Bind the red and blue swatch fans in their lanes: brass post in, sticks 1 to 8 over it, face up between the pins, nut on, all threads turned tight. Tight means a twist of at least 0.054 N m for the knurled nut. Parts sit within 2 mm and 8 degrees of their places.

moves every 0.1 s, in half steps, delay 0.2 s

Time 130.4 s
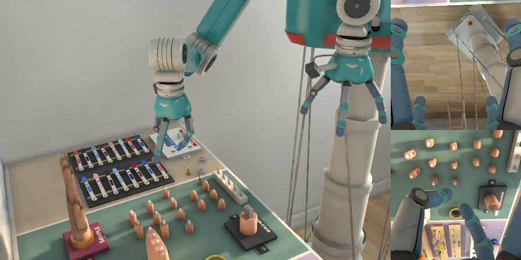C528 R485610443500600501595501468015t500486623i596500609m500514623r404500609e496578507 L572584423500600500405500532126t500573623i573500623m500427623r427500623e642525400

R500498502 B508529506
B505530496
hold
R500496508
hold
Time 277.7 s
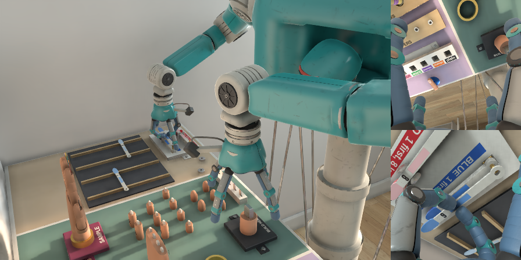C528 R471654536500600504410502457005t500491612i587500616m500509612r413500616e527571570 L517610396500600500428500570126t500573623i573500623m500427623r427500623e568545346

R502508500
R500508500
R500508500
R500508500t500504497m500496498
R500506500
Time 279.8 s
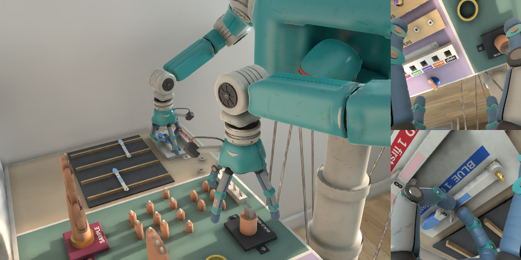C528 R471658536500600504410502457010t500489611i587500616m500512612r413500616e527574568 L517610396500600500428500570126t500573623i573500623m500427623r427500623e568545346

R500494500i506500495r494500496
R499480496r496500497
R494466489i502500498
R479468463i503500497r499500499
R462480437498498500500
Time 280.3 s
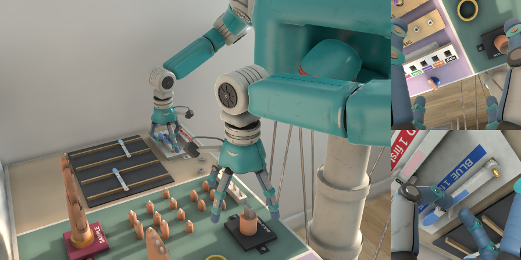C528 R470654535500600504410501457013t500487611i594500611m500514612r405500609e526572569 L517610396500600500428500570126t500573623i573500623m500427623r427500623e568545346

R451490421
R447496416i502500498
R448498414498500500500
R448496414
R448496414498498500500
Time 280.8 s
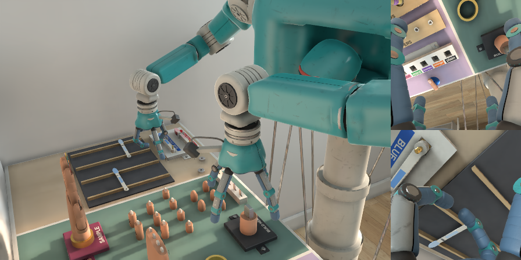C528 R459652517500600503410501456013t500487611i594500611m500514612r404500609e513578563 L517610396500600500428500570126t500573623i573500623m500427623r427500623e568545346

R448498414i502500498
R451498421498500500500
R457498428
R466508444498500500500i502500498
R476520458
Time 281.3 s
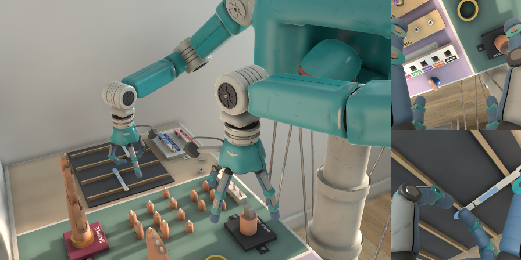C528 R445652494500600502411501455013t500487611i593500612m500514612r404500609e495588547 L517610396500600500428500570126t500573623i573500623m500427623r427500623e568545346

R488526477i502500498
R497524493i502500498
R500514500i502500498
hold
hold
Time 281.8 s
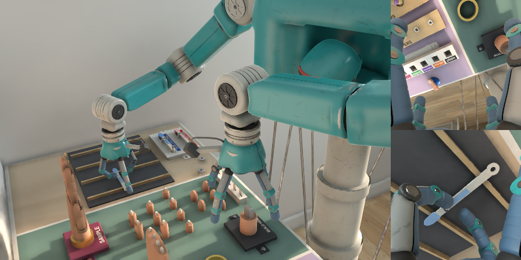C528 R440658487501600501411501455013t500487611i591500613m500514612r404500609e489592538 L517610396500600500428500570126t500573623i573500623m500427623r427500623e568545346

R502498502
Ri504500497
hold
hold
R500504500i503500497
R500510500i503500497
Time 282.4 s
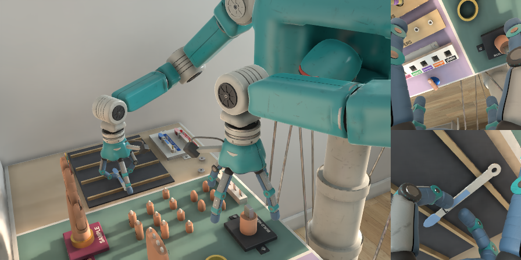C528 R440658487500600501411501455013t500487611i592500612m500514612r404500609e489592537 L517610396500600500428500570126t500573623i573500623m500427623r427500623e568545346

R500510500i503500497
R500508502500498500500i502500498
hold
hold
Ri502500498
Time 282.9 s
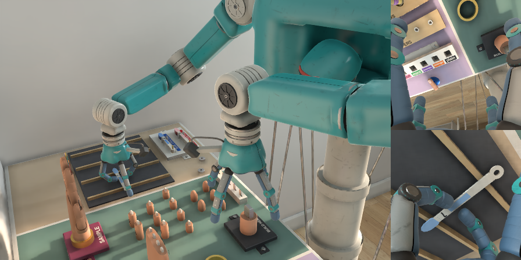C528 R440660487500600501411501455013t500487611i593500612m500514612r404500609e489593537 L517610396500600500428500570126t500573623i573500623m500427623r427500623e568545346

Ri502500498
Ri502500498
hold
R502498500t500504500i506500495m500495500
Rt500505500
Rt500505500m500494500
Rt500505500m500494499
Rt500501499m500498498
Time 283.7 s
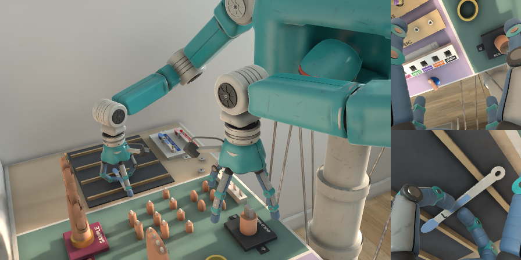C528 R440661487500600501411501454008t500490611i593500611m500511612r404500609e490593537 L517610396500600500428500570126t500573623i573500623m500427623r427500623e568545346

Rt500502497i499500501m500496496r503500503
R500498500t500502497i497500503r504500503
R500484500t500503498i496500503m500495497r505500504
R501466504i496500503m500495498r505500504
R511450516i497500502r505500503
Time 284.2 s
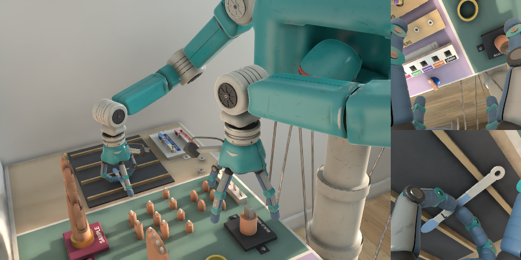C528 R440661487500600501411501454005t500491611i595500609m500509611r406500610e489593537 L517610396501600500428500570126t500573623i573500623m500427623r427500623e568545346

R520446531i495500503r504500503
R537464560502502500500
R553486584
R560496596e573472572
R560498598502500500500i499500501r501500501
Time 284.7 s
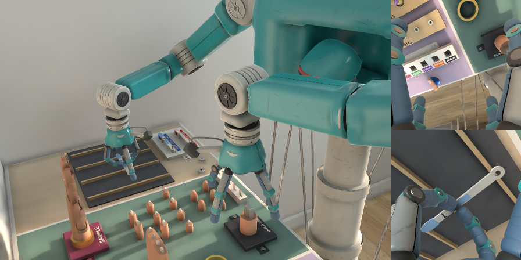C528 R444650494500600502411501455005t500491612i588500614m500509612r412500615e493588546 L517610396501600500428500570126t500573623i573500623m500427623r427500623e568545346

R560500596
R559500593502502500500
R556500589
R549498579502500500500
R540500565502500500500
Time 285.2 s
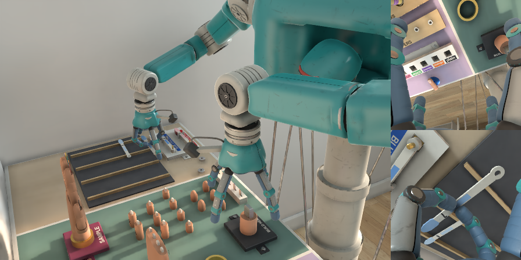C528 R460650520500600503410501456005t500491612i587500616m500509612r413500616e513578564 L517610396501600500428500570126t500573623i573500623m500427623r427500623e568545346

R531506551
R520512533
R509516514
R503512505
hold
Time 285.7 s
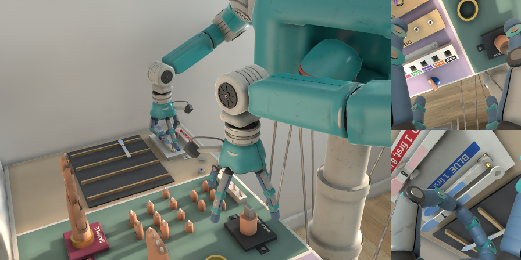C528 R470652536500600504410501456005t500491612i586500616m500509612r413500616e526570570 L517610396500600500428500570126t500573623i573500623m500427623r427500623e568545346

hold
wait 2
R500500498502500500500
R500506498
R500508500
R500510502
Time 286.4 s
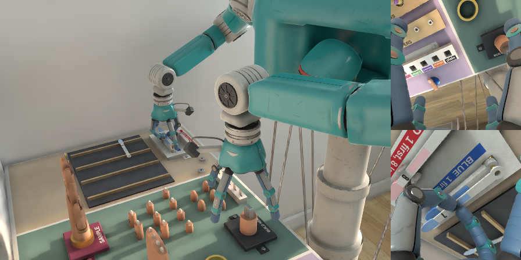C528 R471654536500600504410502456005t500491612i586500616m500509612r413500616e527571570 L517610396500600500428500570126t500573623i573500623m500427623r427500623e568545346

R500510500
R502508500
R502504500
hold
R500500500
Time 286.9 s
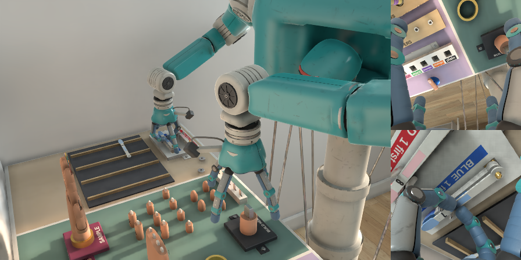C528 R471657536500600505410502456005t500491612i586500616m500509612r413500616e526573569 L517610396500600500428500570126t500573623i573500623m500427623r427500623e568545346

hold
hold
hold
hold
hold
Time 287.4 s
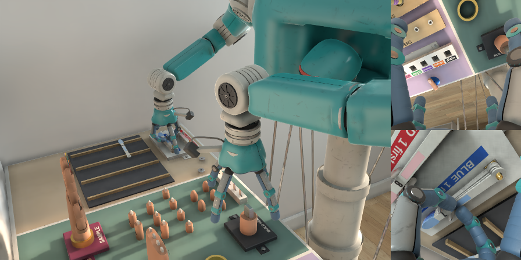C528 R471657536500600505410502456005t500491612i586500616m500509612r413500616e526573569 L517610396500600500428500570126t500573623i573500623m500427623r427500623e568545346

R500498502502500502500
R500498502504500503500
R502498500504500503500
R502498500504500503500
R502498500504500501500
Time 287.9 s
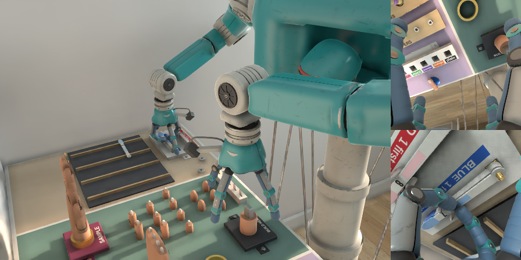C528 R471657536499600506410501456005t500491612i586500616m500509612r413500616e527573569 L517610396500600500428500570126t500573623i573500623m500427623r427500623e568545346

R500498500504500501500
hold
hold
hold
Rt500502499m500497498
Rt500499500m500499500
